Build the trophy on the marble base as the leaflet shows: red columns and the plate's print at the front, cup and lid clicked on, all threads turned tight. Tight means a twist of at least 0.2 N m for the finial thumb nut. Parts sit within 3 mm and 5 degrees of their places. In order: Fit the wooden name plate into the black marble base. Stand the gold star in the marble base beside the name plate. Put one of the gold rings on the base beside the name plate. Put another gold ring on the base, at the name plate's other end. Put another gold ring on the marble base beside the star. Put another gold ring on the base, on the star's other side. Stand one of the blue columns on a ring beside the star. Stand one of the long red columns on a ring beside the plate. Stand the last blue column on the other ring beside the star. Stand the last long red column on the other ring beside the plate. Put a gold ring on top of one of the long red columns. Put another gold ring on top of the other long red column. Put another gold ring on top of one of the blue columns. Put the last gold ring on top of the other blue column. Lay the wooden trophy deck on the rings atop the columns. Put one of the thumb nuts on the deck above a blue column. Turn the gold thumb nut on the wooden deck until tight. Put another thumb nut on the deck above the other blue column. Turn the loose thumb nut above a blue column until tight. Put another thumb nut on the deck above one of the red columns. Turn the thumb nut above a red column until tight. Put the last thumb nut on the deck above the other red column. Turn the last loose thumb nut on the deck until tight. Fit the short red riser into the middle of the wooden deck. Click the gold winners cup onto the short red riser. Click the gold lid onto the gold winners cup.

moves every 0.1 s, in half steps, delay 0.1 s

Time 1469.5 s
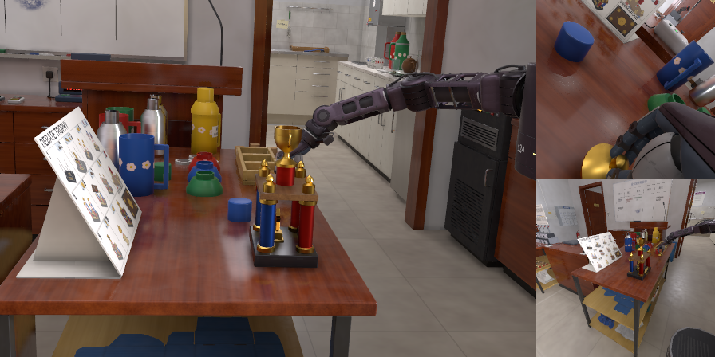C513 R516604687500600500401500485009t513527604i520548606m505549605r491536549l482535544e599536674

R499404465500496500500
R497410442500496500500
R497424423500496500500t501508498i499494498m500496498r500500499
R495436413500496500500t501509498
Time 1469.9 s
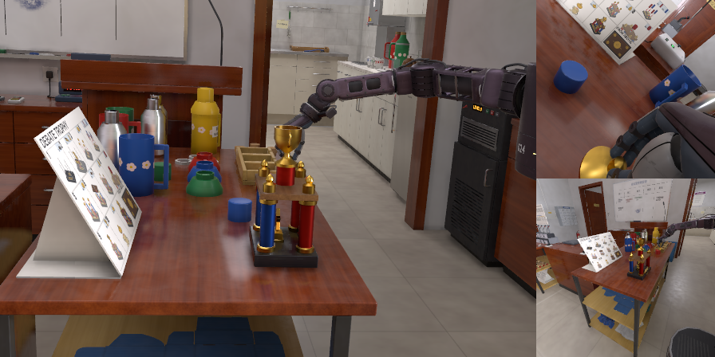C513 R516583679500600500402500482005t513529604i520546605m505548605r491536549l482535544e603528677

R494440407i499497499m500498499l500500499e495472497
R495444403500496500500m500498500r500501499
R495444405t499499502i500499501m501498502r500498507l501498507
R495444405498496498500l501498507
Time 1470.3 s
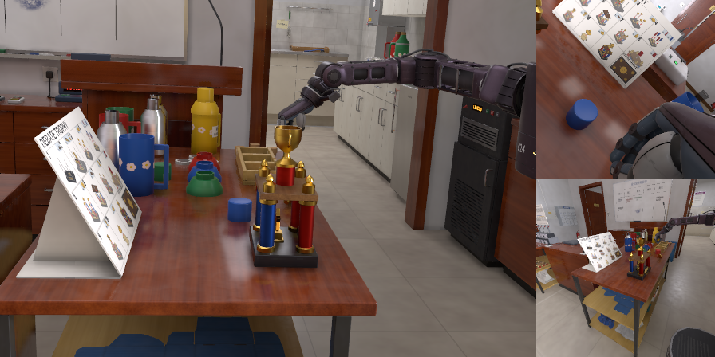C513 R515571660500600501402500479000t513534603i519543604m505544604r491536548l482535543e604523677

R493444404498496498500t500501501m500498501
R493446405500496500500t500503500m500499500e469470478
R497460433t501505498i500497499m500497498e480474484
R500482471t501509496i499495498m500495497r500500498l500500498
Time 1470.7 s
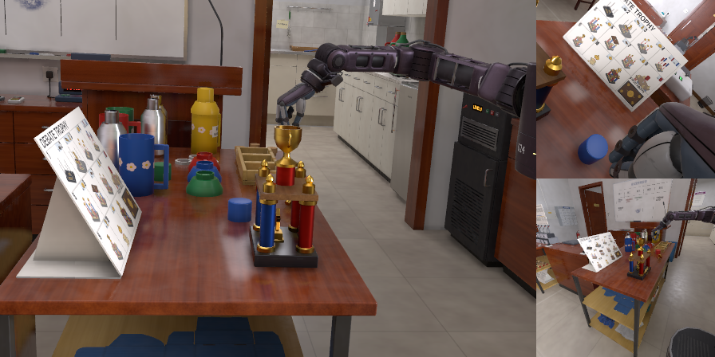C513 R514560640500600501403500477000t513534605i520542605m505543605r491534555l482533550e598517673

Rt500505498i499497499m500497499l501500498
Rt500503499r500500497l501500498
R503502504504504501500i499499500m499499500r500500499
R505508515511512502500t500499500i500502500m500502500r500500501l500500501
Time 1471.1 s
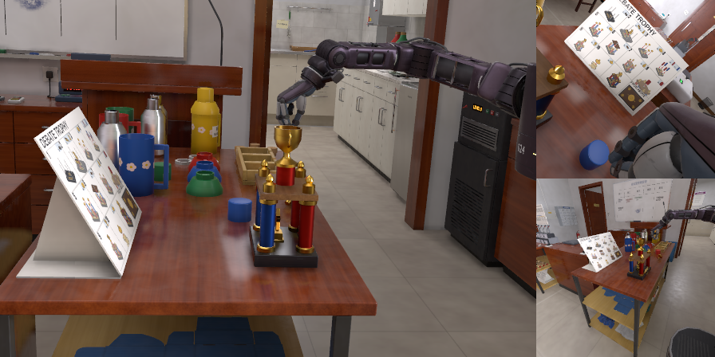C513 R514559639500600501403500477000t513535604i520542605m506542605r491534552l483533548e597516672

R505514527515518503500t500493500i501511501m500509500
R506516531515518503500t500492500m500510500r500500502
R506516531515518501500t500490500i500513500m500511500r500500502l500500501
R506516531516520501500i500507499l500500501
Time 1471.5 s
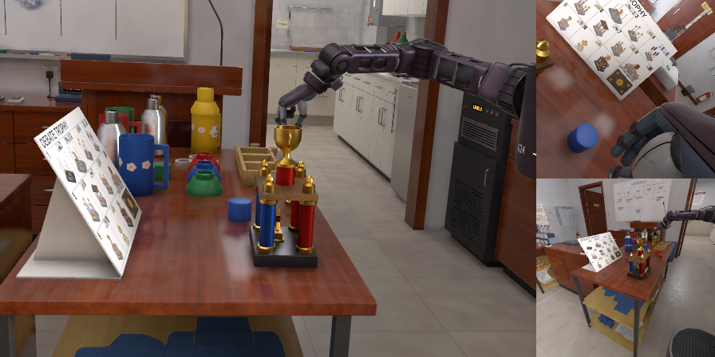C513 R515562645499599510401500489010t513528604i520551606m505551605r491534554l482533549e599516673

R506516529516520501500t500493500i500506499m500507500
R506516529516518501500
R506518531516518499500t500493501i500506500m500506501
R504518532516518499500m500504500
